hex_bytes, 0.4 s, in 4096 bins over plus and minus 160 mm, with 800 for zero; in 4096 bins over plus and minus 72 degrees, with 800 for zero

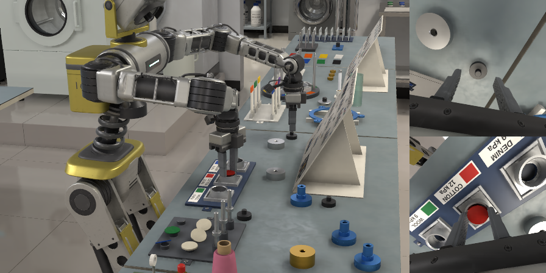R 51 703 1762, 0 100 -1, 65 0 76, 37. L 282 696 2151, 0 100 0, 7 0 100, 60. Base. Camera 1567, -1 32 95, 100 2 0

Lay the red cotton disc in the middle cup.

7FC7F97E87FF8017FF8BD800800800800800800742800800800
